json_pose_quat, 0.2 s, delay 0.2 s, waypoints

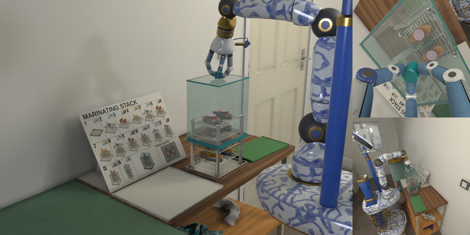R 438 29 387, 27 -15 -95, -37 90 -25, 22, tips 0 -20 146, 16 10 146, -16 9 146. Base. Camera -463 1278 704, 63 -71 -30, -75 -66 -1
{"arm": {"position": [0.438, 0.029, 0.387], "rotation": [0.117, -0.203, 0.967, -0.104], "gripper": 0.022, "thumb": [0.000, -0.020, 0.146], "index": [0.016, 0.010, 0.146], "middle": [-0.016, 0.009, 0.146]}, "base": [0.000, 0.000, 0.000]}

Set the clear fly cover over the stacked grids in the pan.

{"arm": {"position": [0.437, 0.029, 0.312], "rotation": [0.117, -0.206, 0.966, -0.102], "gripper": 0.008, "thumb": [0.001, 0.005, 0.133], "index": [-0.013, -0.009, 0.124], "middle": [0.012, -0.011, 0.123]}, "base": [0.000, 0.000, 0.001]}
